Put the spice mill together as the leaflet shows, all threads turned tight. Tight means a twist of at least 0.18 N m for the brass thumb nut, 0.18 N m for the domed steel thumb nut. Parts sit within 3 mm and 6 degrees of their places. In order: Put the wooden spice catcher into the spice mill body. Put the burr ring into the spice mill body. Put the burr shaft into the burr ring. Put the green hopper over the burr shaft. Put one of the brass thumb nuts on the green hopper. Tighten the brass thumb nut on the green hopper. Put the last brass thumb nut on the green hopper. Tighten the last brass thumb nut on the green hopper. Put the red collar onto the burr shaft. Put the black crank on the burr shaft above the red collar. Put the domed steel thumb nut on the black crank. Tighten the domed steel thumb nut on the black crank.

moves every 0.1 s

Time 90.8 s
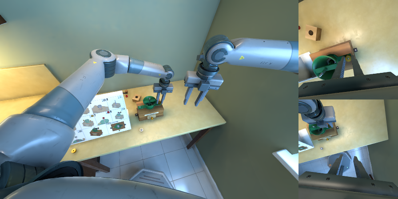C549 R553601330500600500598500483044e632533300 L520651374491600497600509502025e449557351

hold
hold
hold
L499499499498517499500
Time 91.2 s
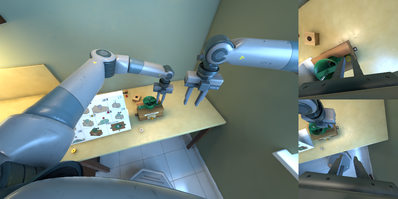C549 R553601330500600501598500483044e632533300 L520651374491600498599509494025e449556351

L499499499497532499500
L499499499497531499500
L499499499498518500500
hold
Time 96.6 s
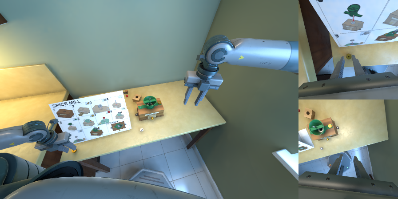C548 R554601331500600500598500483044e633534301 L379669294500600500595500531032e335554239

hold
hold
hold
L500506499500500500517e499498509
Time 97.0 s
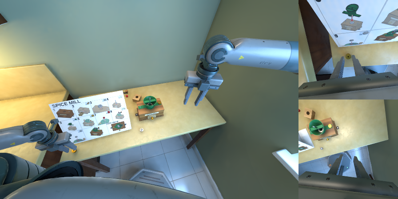C548 R554601331500600500598500483044e633533301 L379669294500600500595500531032e335554240

L500512499e499497517
L500517499e499497522
L501516499e500499521
L501511499e500500515
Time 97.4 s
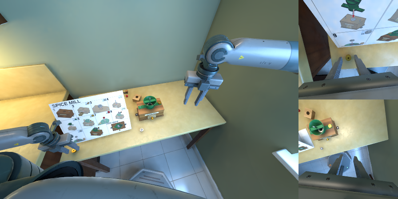C548 R554601331500600500598500483044e633533301 L379674294500600499595500531049e335553245

Le500500509
L501500499501500500500
hold
hold
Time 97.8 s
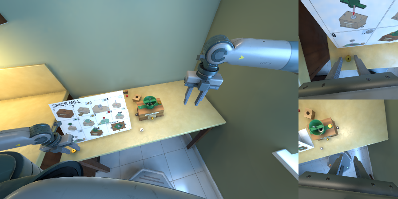C548 R554601331500600501598500483044e633533301 L379676294500600500595500531049e335553247

hold
L501499499500500500460
L501499499500500500460
L501499499500500500460
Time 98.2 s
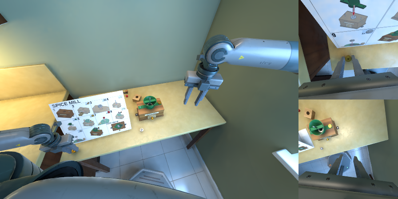C548 R554601331500600500598500483044e633533301 L379676294500600500595500531024e335553247

L500499499500500500490
L503491501500497500490
L507478504500492500490
L518465511500481500500
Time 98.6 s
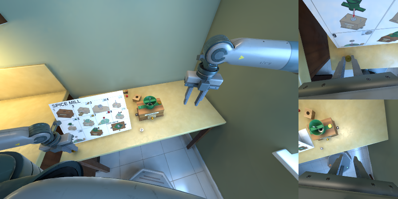C548 R554601331500600500598500483044e633533301 L380673295500600500594500535023e335552246

L530459519500466500500
L542458526500454500500
L548459531500447500500
L549460532500445500500
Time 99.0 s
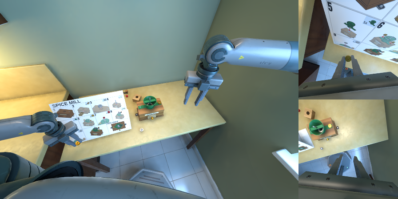C548 R554601331500600501598500483044e633534301 L392660303500600500568500573023e335554252

L549462532500444500500
L548463530500444500500
L548464530500444500500
Re500500500 L549464531500444500500e519496566
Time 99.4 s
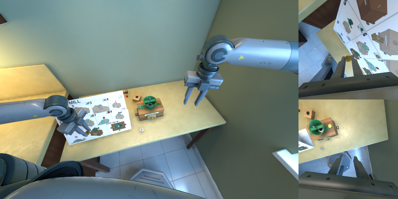C548 R554601331500600500598500483044e633533300 L408647314500600500510500600023e339555271

L549465531500444500500e522492567
L549465532500444500500e527488567
L550466533500442500500e532487566
L552466533501441500500e536486565
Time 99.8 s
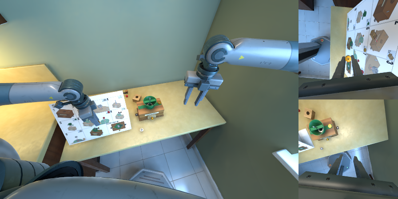C548 R554601331500600500598500483044e633533300 L424636325500600500447500585023e347552293

L553467534501439500500e540486563
L554468534501439500500e544483560
L554469535500438500500e546481556
L554470535500438500500
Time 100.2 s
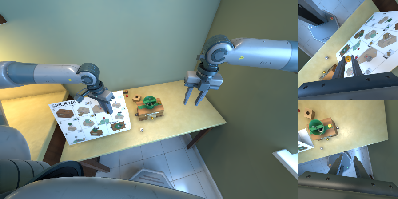C549 R553600331500600500598500483044e633533300 L442625337500600500404500529023e361546314

L555471535501437500500
L555475535501437500500
L556483536501435500500e555487542
L555497536501436500500e554492538
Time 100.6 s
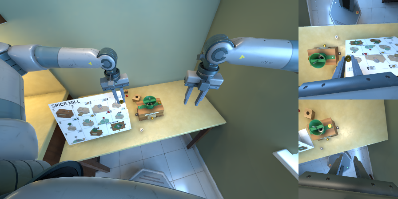C549 R553600331500600501598500483044e633533300 L460616349500600500410499457023e378541330

L552517533501441500500
L546535530501447500500
L541547526501452499500
L534550523501458499500
